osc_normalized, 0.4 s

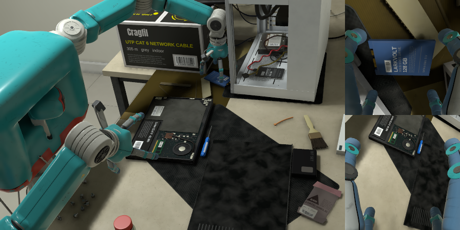R 434 -88 284, -11 75 -65, 95 -11 -29, 126, tips 0 -73 123, 72 0 123, 0 72 123, -72 0 123. L 428 623 54, -7 2 -100, -89 -45 6, 116, tips 0 64 123, 65 0 123, 0 -65 123, -64 0 123. Camera 906 -751 936, -37 72 -59, 92 36 -14

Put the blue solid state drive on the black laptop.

[0.000, 0.000, 0.000, 0.000, 0.000, 0.000, -1.00, 0.000, 0.000, 0.000, 0.000, 0.000, 0.000, 0.000, 0.000, 0.000, 0.000, 0.000, 0.000, 0.003, 0.034, -0.153, -0.089, 0.067, 0.026, -0.85, 0.000, 0.000, 0.000, 0.000, 0.000, 0.000, 0.000, 0.000, 0.000, 0.000, 0.000, 0.000]
